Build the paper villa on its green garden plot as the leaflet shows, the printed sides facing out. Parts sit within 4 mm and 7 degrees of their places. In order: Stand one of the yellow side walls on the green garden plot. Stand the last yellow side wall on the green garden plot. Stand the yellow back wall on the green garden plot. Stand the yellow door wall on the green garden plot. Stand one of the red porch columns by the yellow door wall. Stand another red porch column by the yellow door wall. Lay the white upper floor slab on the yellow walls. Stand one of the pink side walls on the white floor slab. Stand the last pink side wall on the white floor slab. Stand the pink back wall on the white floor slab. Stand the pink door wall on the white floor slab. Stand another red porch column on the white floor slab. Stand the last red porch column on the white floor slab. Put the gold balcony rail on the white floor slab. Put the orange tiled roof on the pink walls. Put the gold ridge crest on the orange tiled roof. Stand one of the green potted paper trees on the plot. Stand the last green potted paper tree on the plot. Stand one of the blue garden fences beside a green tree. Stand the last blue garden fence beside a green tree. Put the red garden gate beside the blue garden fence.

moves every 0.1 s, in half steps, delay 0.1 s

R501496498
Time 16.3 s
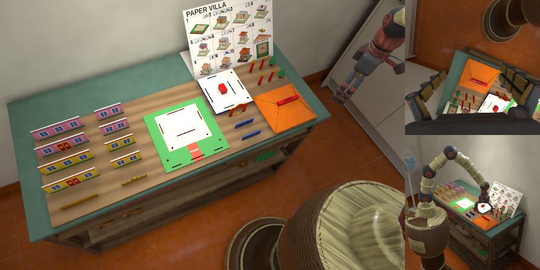C562 R638683397500600499436499423132e630535327

B502502500
B507506500
B514513500
B521519500
R493496496 B528525499
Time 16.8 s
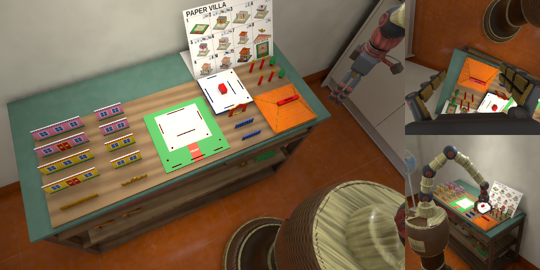C562 R634683397499600499436499423132e626535327

B534531499
R499498498 B539535499
B543538500
B545541500
B546542499
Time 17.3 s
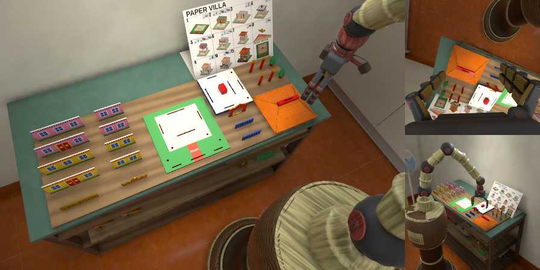C562 R608683396500600499436499424132e603535326

B546542499
B545540499
B543538500
B539535500
B533530500
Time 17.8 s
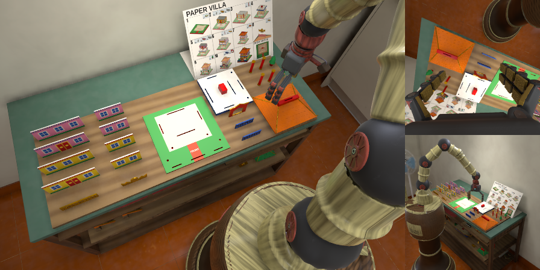C562 R579683395500600499435499424132e573536325

B527524499
B521518500
B514512500
hold
hold
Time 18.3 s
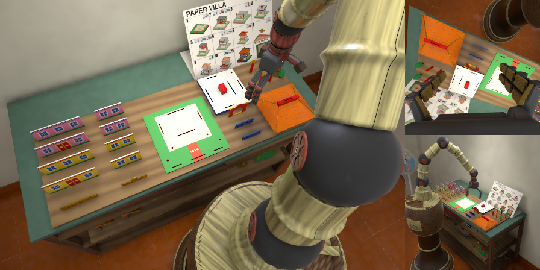C562 R564683394500600499435499424132e556535325

hold
hold
hold
hold
hold
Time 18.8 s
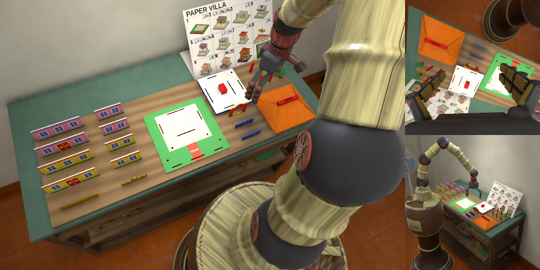C562 R564683394500600499435499424132e556536325

hold
hold
R489498493500500500460
R475500486500500500460
R452506479500496500460
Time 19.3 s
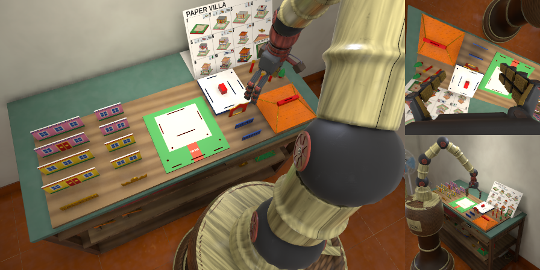C562 R563683394500600499435499424132e556535325

R433510470500494500500
R413518461500488500460
R402520456501482502460
R397522453501474502460
R397520455501470502460
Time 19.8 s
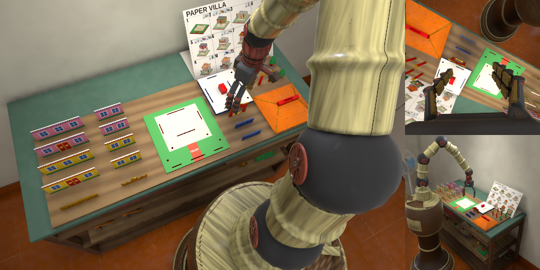C562 R546687387501600499441499419103e547535323

R397522455501466502460
R397520455501464502461
R397522453499462502500
R397522453499464502500
R395522456499464504500
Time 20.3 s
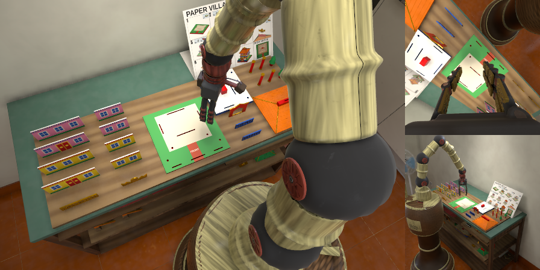C562 R518694375501600499470500405053e535536321

R395520456501464504500
R395520454501464502500
R395520454499462502500
R395522454499462502500
R397522455499464504500
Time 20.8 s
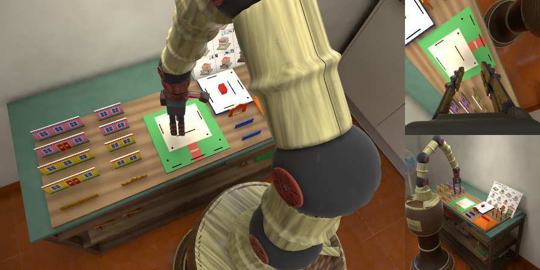C562 R491699364501600500501500400046e520539319

R397522455499464504500
R396520458499464504500
R395522456499466502500
R396522458501468502500
R398526459501474502500
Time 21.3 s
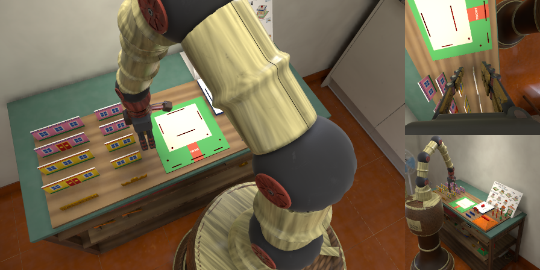C562 R465706353501600499531499405046e504545316

R407534461499482502500
R428546469499488502500
R455558480
R479560492
R494556500499500504500
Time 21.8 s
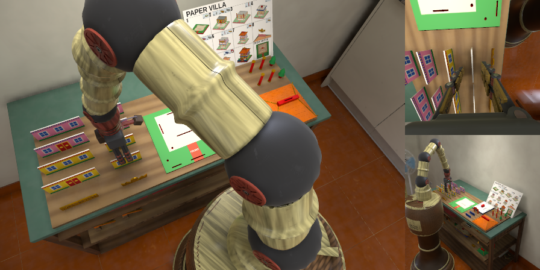C562 R447718345501600500542499409046e488555315

R502544501
R504528501
R502512499
R502502499
hold
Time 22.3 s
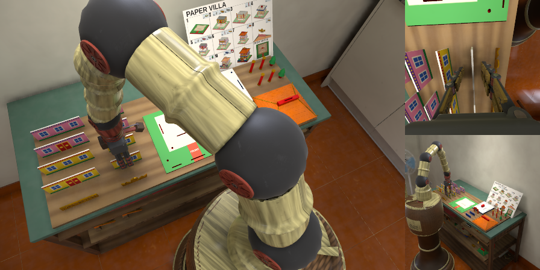C562 R446726345500600499542499409046e484562318

hold
hold
R502496501
R504494501
hold
R504494501
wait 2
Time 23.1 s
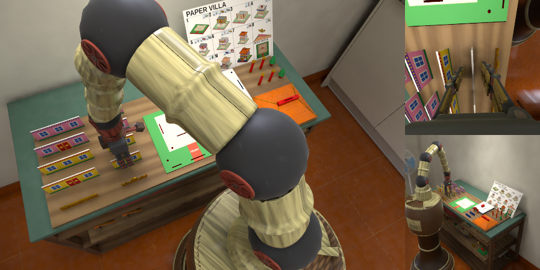C562 R447726346499600499542500409046e484562318

hold
R506504500500500500460
R508508500500500500460
R508506500500500500460
R504500501
hold
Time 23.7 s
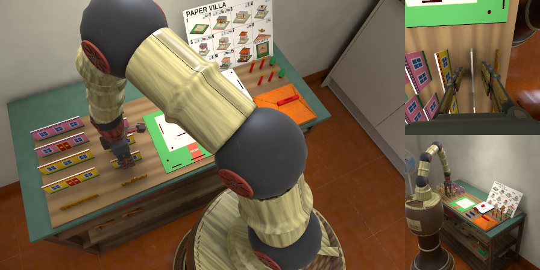C562 R447727346500600499542500409043e484563319

R504496499500500500460
hold
hold
R502498501
hold
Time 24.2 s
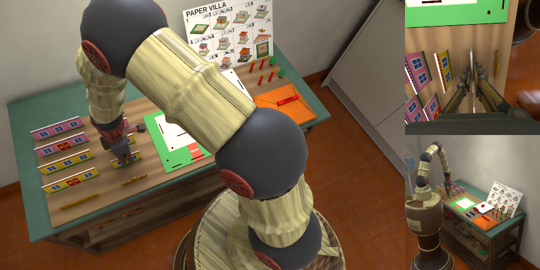C562 R448727346500600499542500409004e484563319

hold
hold
hold
R502486499
R502474499
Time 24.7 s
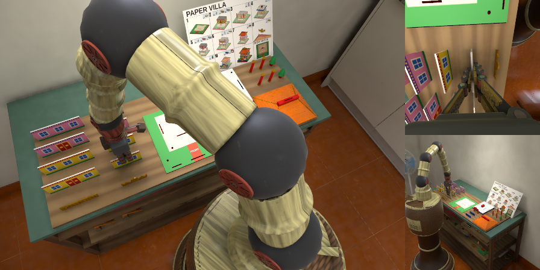C562 R448727346500600499542499409003e484563319

R505454503500502500500
R508442506500508500500
R513428517500524500500
R522428525500542500500
R530436539500554500500
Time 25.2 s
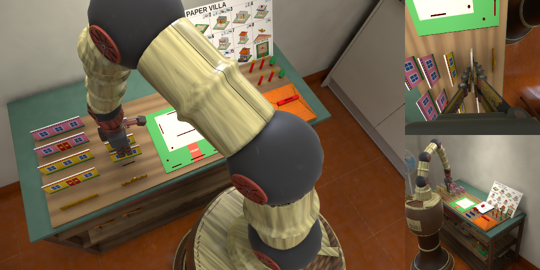C562 R449715348499600500532500405003e489555316

R537452547498562499500
R542466557498566499500
R544478558499566498500
R547488559500566500500
R547494559502566499500
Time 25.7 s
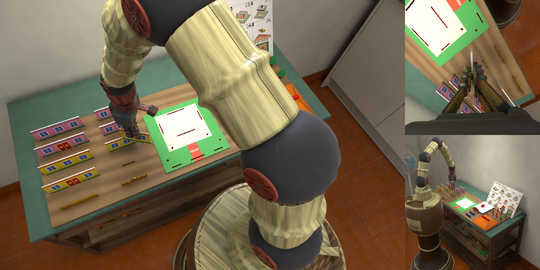C562 R458705360499600499478499402003e499548319

R547500561502566499500
R547504561501566498500
R547512559500566500500
R544520556500564500500
R539536549500558500500
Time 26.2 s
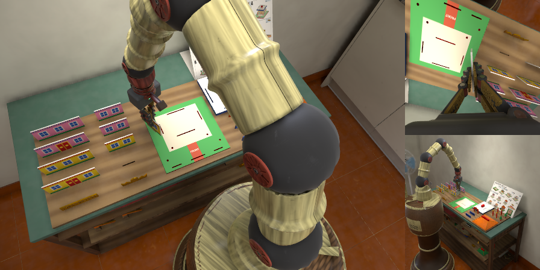C562 R469707376499600499428499430003e505550327

R533546542502550499500
R524556526502536499500
R513554515502520499500
R505542503
R501526498
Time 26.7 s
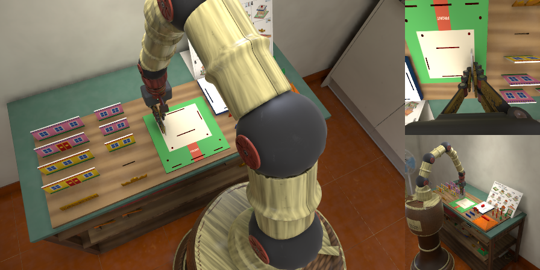C562 R475720384500600499409499458003e506560337

R501510496
hold
hold
hold
hold
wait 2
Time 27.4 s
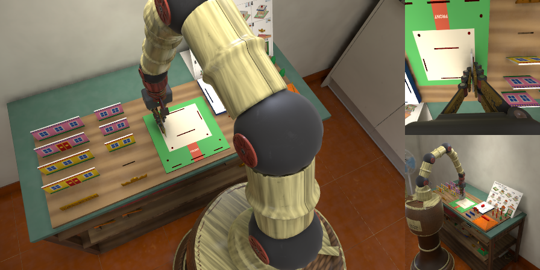C562 R476723384500600499410499457003e505563339

R499498496
hold
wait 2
R499496498500502500500
R498496499
R498498499
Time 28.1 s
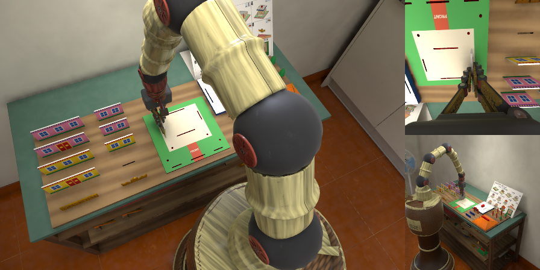C562 R475723384500600499409499458003e504563339

R499500498
R501504498
R502504499
R502506499
R499508498
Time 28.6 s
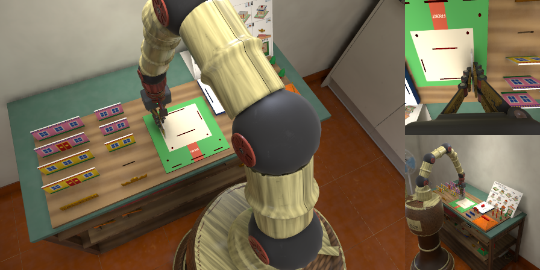C562 R475724384500600499409500458003e504564339

R501508498
R501508498
hold
hold
hold
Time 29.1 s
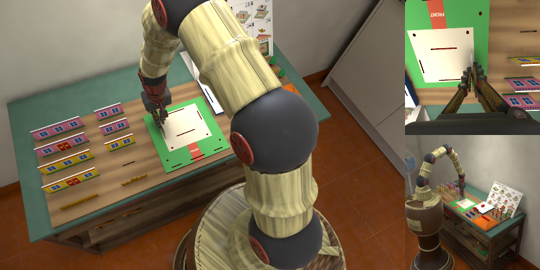C562 R475726384500600500409499458003e503565340

hold
hold
R501498498500500500516
hold
hold
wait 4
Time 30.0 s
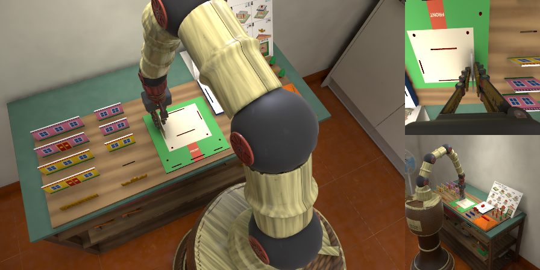C562 R475727384500600500409500458016e503565340

hold
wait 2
R499484498500500500506
R499470498
R499450498
R499438496500504500500
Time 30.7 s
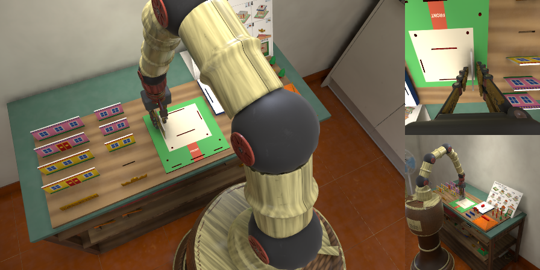C562 R475724384500600499409499458022e504564339

R485434490500516500500
R468446478500530500500
R456466471500546500500
R452480472500558500500
R452492472498564501500
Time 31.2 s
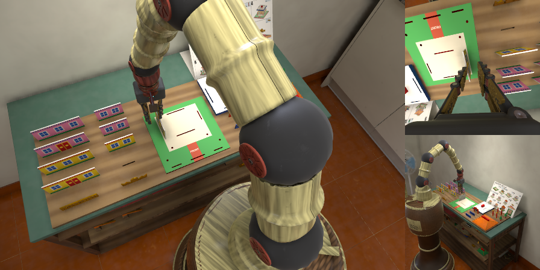C562 R469711380499600500403500476028e504555332

R454494472498564501500
R454496470498564501500
R456496471500566500500
R454498472500566500500
R454498472501564502500
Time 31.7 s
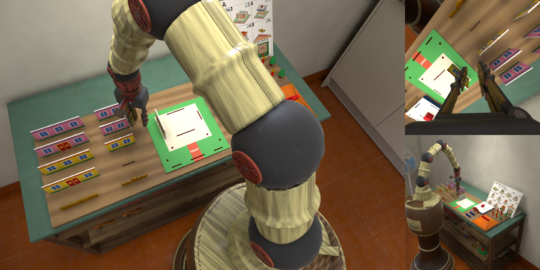C562 R457711374500600500405500531028e498555327

R454500472499564502500
R456502471499564502500
R454508470498564501500
R454516470500562500500
R461532474500548500500
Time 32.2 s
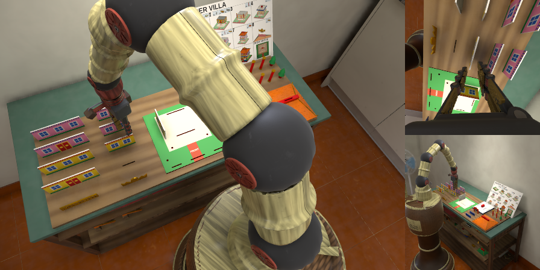C562 R445712367500600500436501577028e491557324

R472546481501532502500
R488554489499516502500
R497552497
R502540501
R504526501
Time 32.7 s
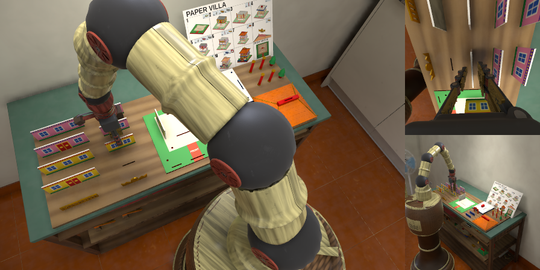C562 R439722363501600499458501591028e483566325

R502510501
R504502499
hold
hold
hold
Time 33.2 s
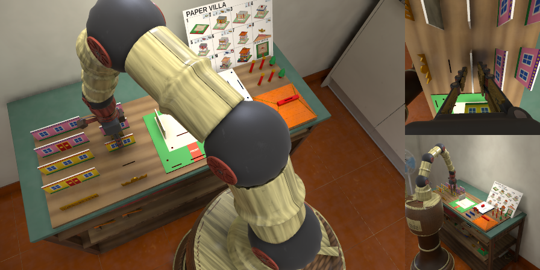C562 R439727363500600499458501591028e482569326

hold
R504496501
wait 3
R504498499500500500472
hold
R504498499
hold
hold
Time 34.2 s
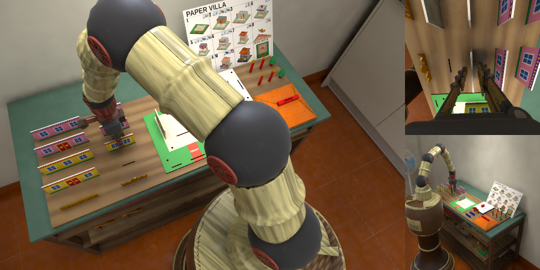C562 R439727363500600499458501591028e482569326

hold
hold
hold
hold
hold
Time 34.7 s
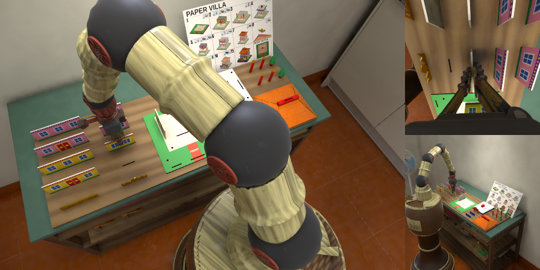C562 R439727363500600499458501591003e482569326

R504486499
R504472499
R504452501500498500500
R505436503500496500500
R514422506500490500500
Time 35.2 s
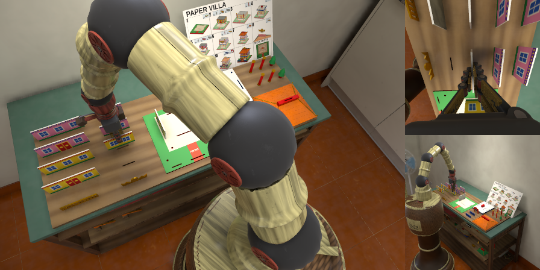C562 R440721363500600500457500590004e484565325

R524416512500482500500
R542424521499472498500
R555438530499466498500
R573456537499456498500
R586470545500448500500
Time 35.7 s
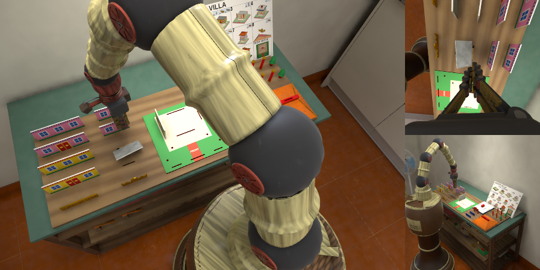C562 R448704367500600500439500579000e494553321

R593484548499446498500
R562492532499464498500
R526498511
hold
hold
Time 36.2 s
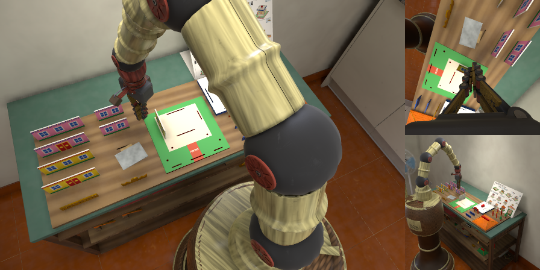C562 R463701375499600499418500558000e504549325

hold
hold
R500504492500498500540
R493512483500492500540
R485528471500476500540
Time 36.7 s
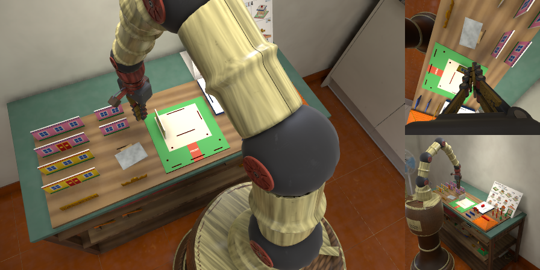C562 R462702374500600499418501557000e503549325

R481536464500458500540
R479542458500442500540
R480538460501436502540
R482538461501432502540
R482538461501432502540
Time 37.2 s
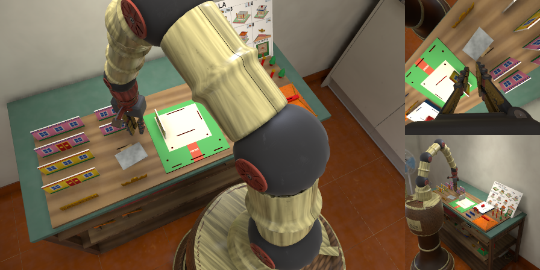C562 R457712365501600500402501518022e497554324

R480540462501432502540
R480540462501432502540
R482542461500432500540
R482544461500436500540
R487550469500452500540
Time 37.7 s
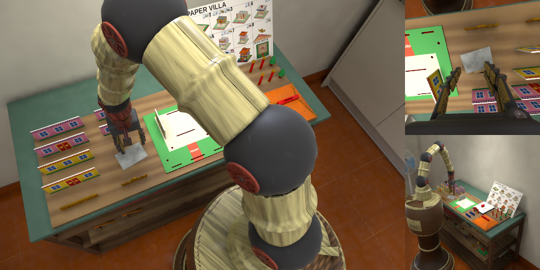C562 R452723356501600500409500459067e490560323

R489552478501470502540
R497544490499488502540
R499528498499496502535
R504512501
R504502499
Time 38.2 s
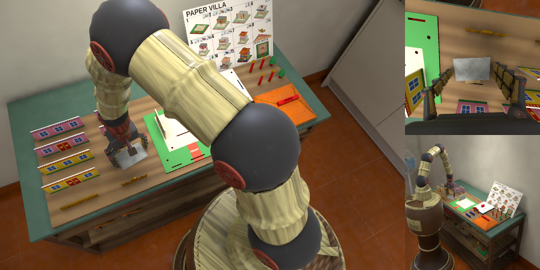C562 R450734352500600499418500442111e484569324

hold
hold
hold
hold
R502502501500500500492
R502508501
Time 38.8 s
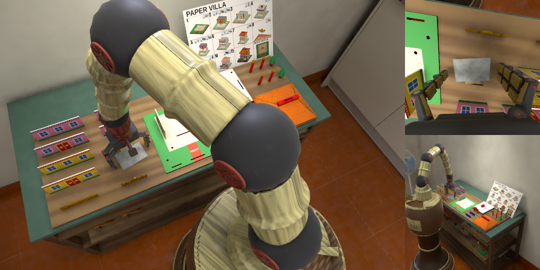C562 R450734352500600499418499442124e484569324

R502516501
R502520501
R502520501
R504514499
R502506499
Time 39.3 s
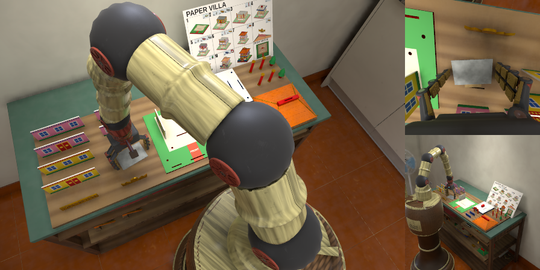C562 R450739352500600499418500442116e482573326

hold
R502496501
hold
hold
R502496499500502500485
hold
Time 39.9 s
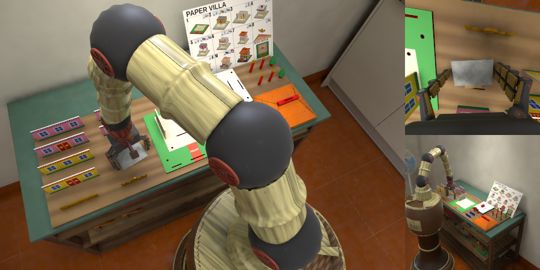C562 R450740352500600499418500442116e482574326

hold
hold
hold
hold
hold
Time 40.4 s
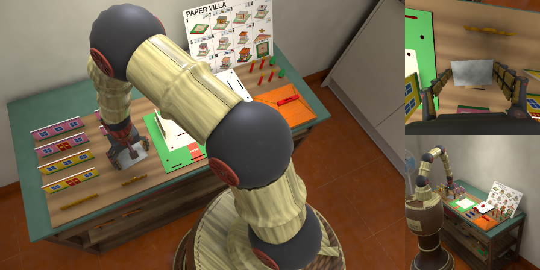C562 R450740352500600499418500443107e482574326

hold
hold
R502500499500500500497
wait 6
R502492499
R502482499
R502466499
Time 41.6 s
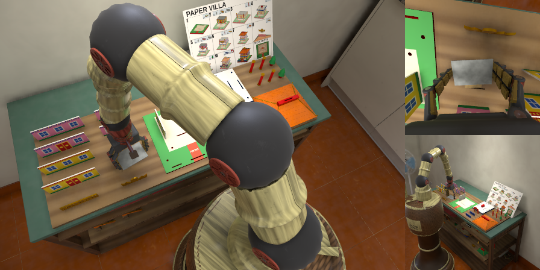C562 R450739352500600499418500443104e482573326

R501452498
R497436490497500497500
R487426483493502496500
R474424470487504491500
R462432457482506489500
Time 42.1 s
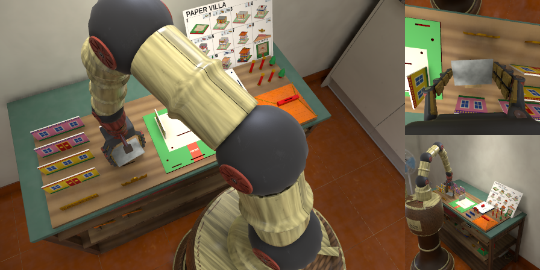C562 R448725350502600497417500444104e485564321

R448446444480508487500
R438458431477510486500
R431468422475510485500
R428476417473510485500
R425484416471510486500
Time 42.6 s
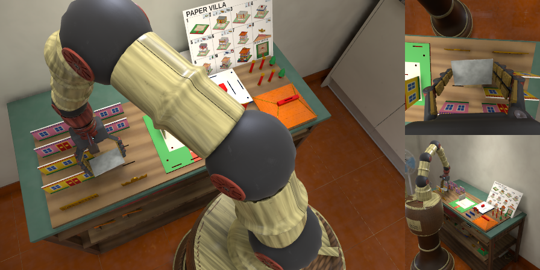C562 R433714334513597479413501450104e479562315

R425492416471510488500
R431504422474510489500
R440518432476508490500
R456538448481506493500
R470554461487506498500
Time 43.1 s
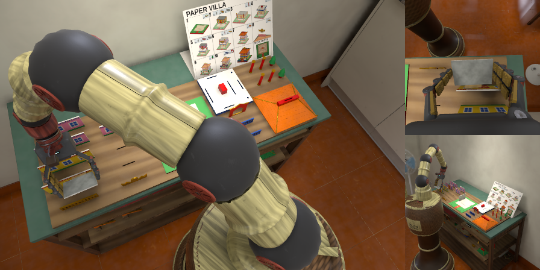C562 R416715315521588459410501456104e466573312

R485560477494504500500
R495556491496502501500
R501544498
R502530499
R500512500
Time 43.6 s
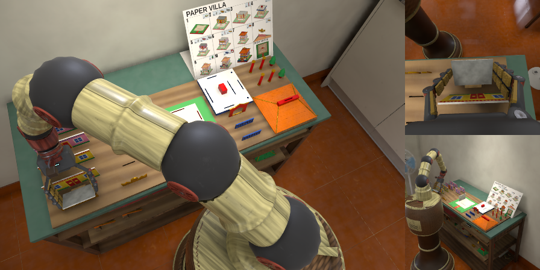C562 R413729311522586454409500458104e459587313

hold
hold
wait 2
R504500501
R504502501
R506506498
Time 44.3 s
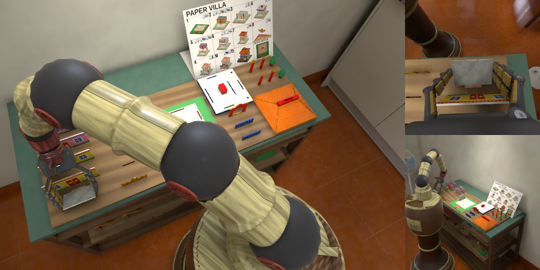C562 R412730311521586454409500458104e459589313

R506506498
R508506498
R506504498
hold
hold
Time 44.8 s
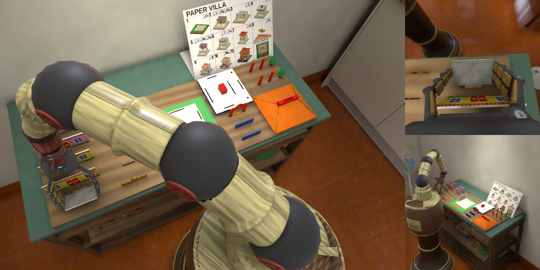C562 R413732311521586454409500458104e458590314

hold
R502496501500500500528
hold
hold
hold
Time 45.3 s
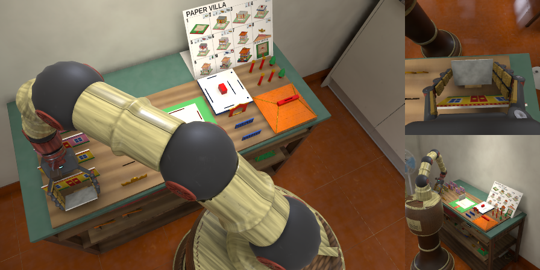C562 R413733311521586454409500458104e458590314

hold
hold
hold
hold
hold
